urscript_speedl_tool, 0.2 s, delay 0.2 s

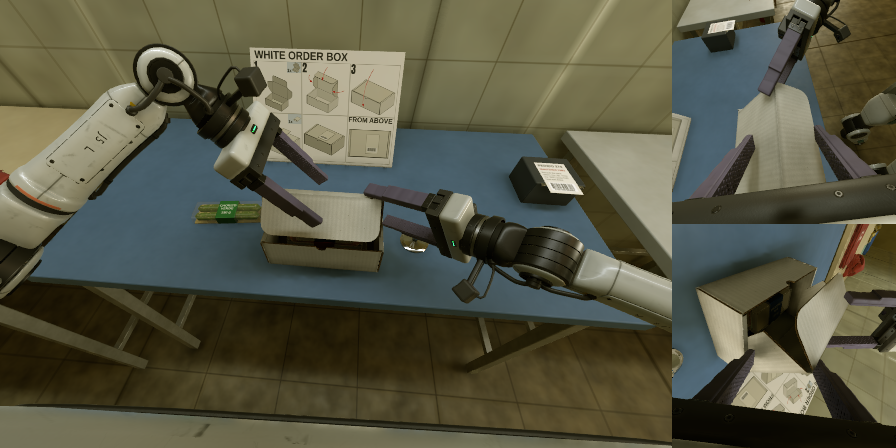R 88 377 339, -68 35 64, -46 -89 0, 89. L -35 336 326, 64 77 -3, -7 2 -100, 92. Base. Head 3 52. Camera 527, 0 78 62, 100 0 0

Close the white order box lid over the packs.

speedl(in_tool([0.000, 0.000, 0.000, 0.00, 0.00, 0.00]), a=5) # right
rq_move(77) # right
speedl(in_tool([0.000, 0.000, 0.000, 0.00, 0.00, 0.00]), a=5) # left
rq_move(73) # left
set_base([0.000, 0.000, 0.00])
set_head([0.00, 0.00])
